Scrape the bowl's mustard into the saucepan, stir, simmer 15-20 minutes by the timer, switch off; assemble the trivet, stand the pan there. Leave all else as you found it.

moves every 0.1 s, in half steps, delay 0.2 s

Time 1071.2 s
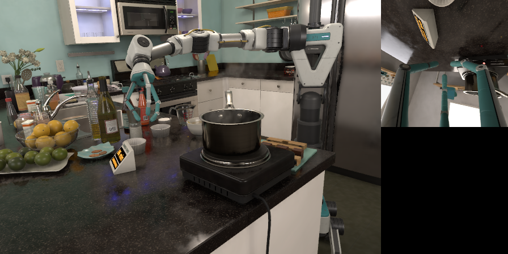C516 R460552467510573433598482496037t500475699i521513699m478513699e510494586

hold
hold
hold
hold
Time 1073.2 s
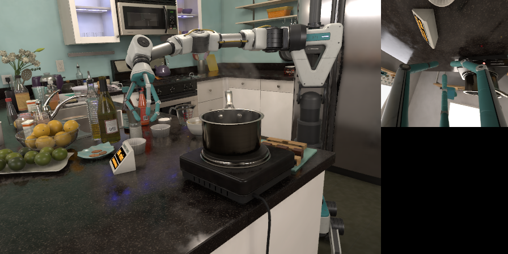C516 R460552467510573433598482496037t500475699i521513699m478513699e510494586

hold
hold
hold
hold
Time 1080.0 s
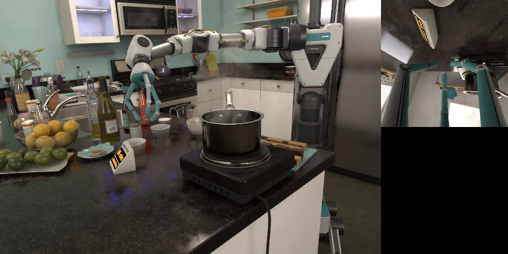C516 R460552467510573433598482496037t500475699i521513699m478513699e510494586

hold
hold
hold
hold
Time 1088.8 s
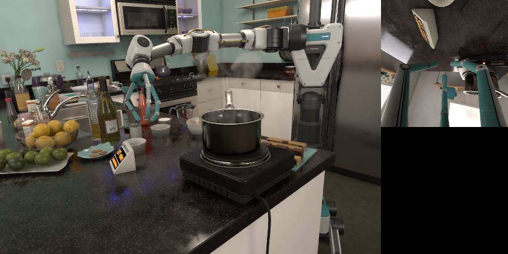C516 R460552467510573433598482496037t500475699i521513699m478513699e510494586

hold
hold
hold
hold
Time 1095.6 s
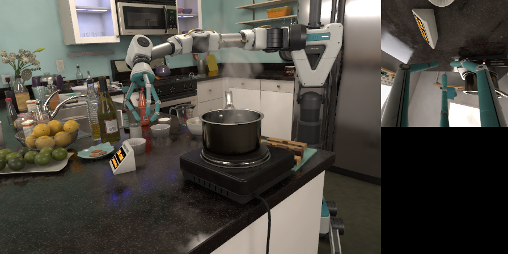C516 R460552467510573433598482496037t500475699i521513699m478513699e510494586

hold
hold
hold
hold
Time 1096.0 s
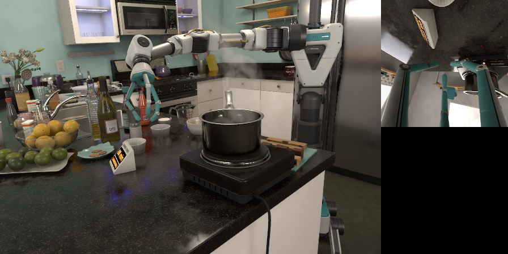C516 R460552467510573433598482496037t500475699i521513699m478513699e510494586

hold
hold
hold
hold
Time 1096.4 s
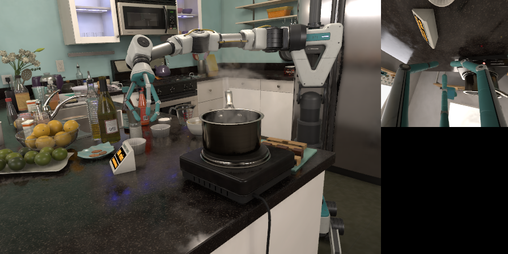C516 R460552467510573433598482496037t500475699i521513699m478513699e510494586

hold
hold
hold
hold
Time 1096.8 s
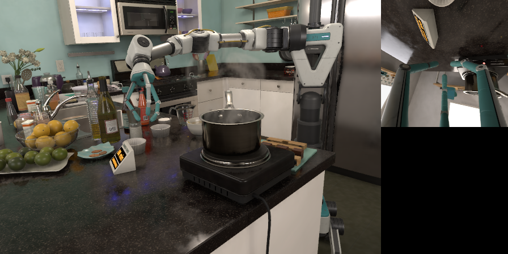C516 R460552467510573433598482496037t500475699i521513699m478513699e510494586

hold
hold
hold
hold
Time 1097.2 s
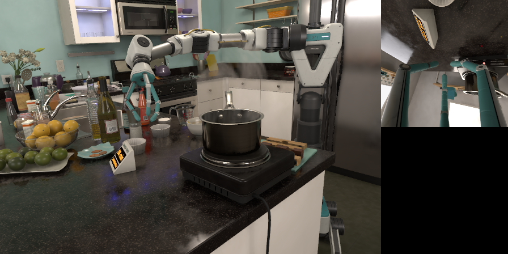C516 R460552467510573433598482496037t500475699i521513699m478513699e510494586

hold
hold
hold
hold
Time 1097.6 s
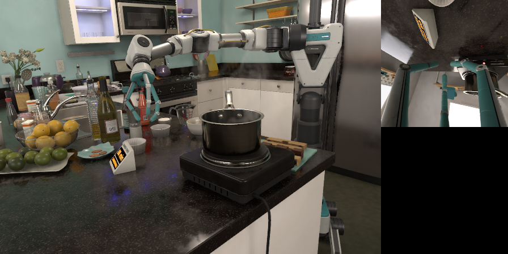C516 R460552467510573433598482496037t500475699i521513699m478513699e510494586

hold
hold
hold
hold
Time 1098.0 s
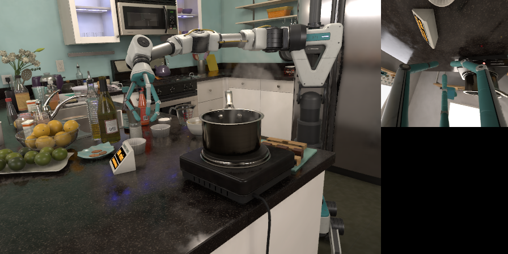C516 R460552467510573433598482496037t500475699i521513699m478513699e510494586

hold
hold
hold
hold
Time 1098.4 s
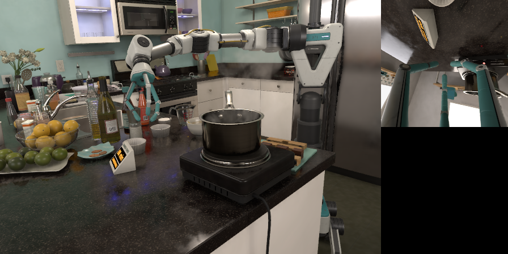C516 R460552467510573433598482496037t500475699i521513699m478513699e510494586

hold
hold
hold
hold
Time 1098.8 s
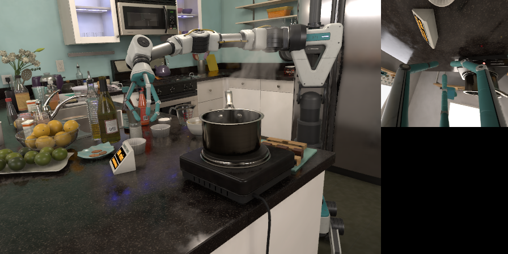C516 R460552467510573433598482496037t500475699i521513699m478513699e510494586

hold
hold
hold
hold
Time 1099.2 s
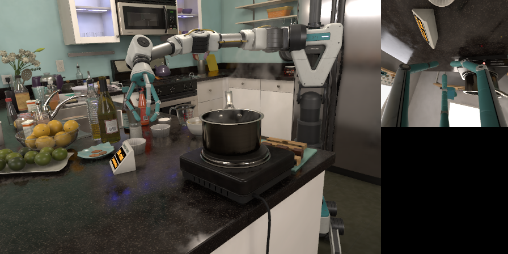C516 R460552467510573433598482496037t500475699i521513699m478513699e510494586

hold
hold
hold
hold
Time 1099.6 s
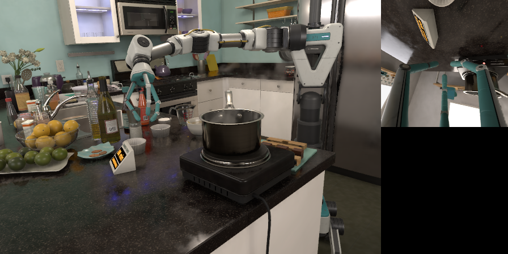C516 R460552467510573433598482496037t500475699i521513699m478513699e510494586

hold
hold
hold
hold
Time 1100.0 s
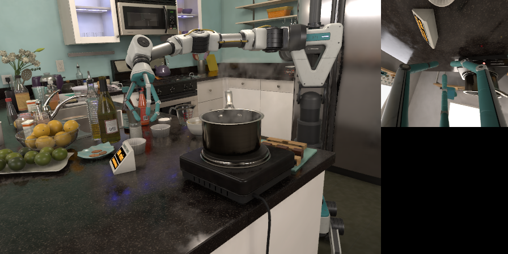C516 R460552467510573433598482496037t500475699i521513699m478513699e510494586

hold
hold
hold
hold
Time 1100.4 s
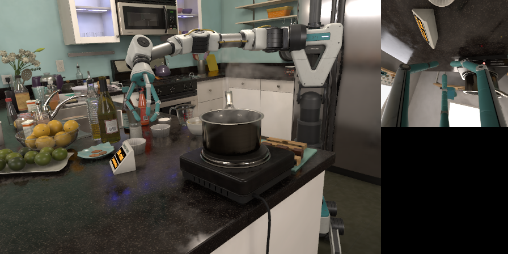C516 R460552467510573433598482496037t500475699i521513699m478513699e510494586

hold
hold
hold
hold
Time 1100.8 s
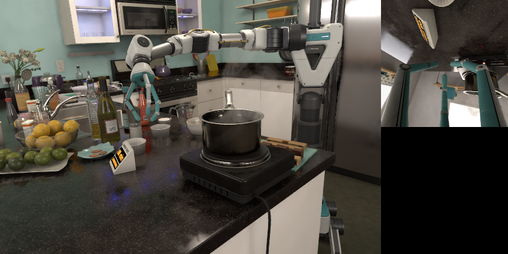C516 R460552467510573433598482496037t500475699i521513699m478513699e510494586

hold
hold
hold
hold
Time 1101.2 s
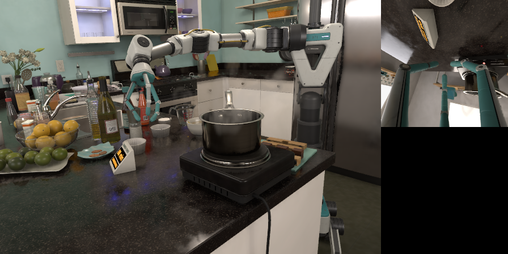C516 R460552467510573433598482496037t500475699i521513699m478513699e510494586

hold
hold
hold
hold
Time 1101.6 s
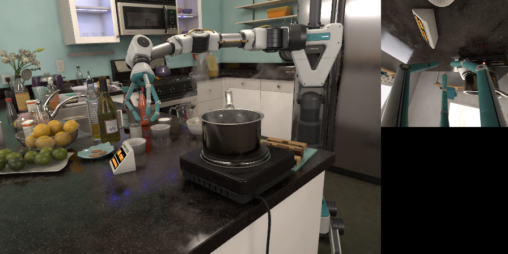C516 R460552467510573433598482496037t500475699i521513699m478513699e510494586

hold
hold
hold
hold
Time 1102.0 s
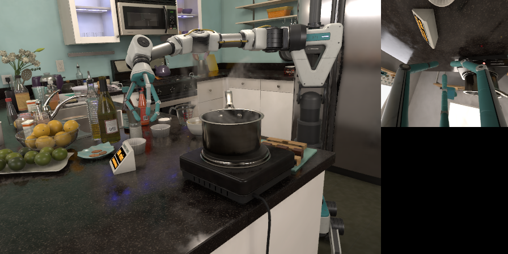C516 R460552467510573433598482496037t500475699i521513699m478513699e510494586

hold
hold
hold
hold
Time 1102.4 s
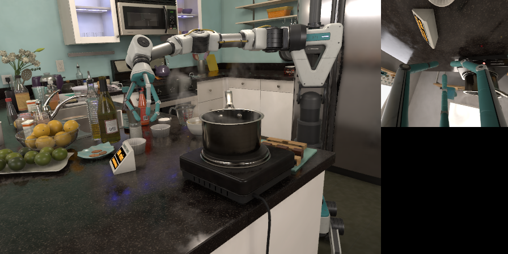C516 R460552467510573433598482496037t500475699i521513699m478513699e510494586

hold
hold
hold
hold
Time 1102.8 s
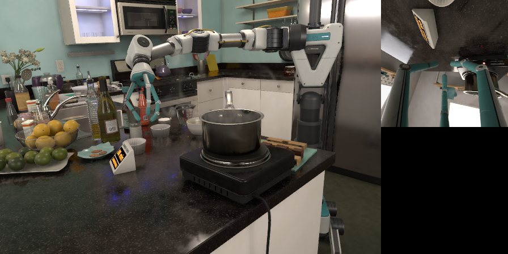C516 R460552467510573433598482496037t500475699i521513699m478513699e510494586

hold
hold
hold
hold
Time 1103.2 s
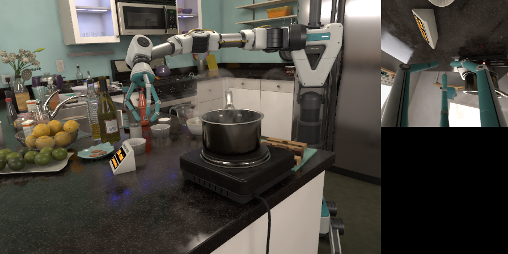C516 R460552467510573433598482496037t500475699i521513699m478513699e510494586

hold
hold
hold
hold
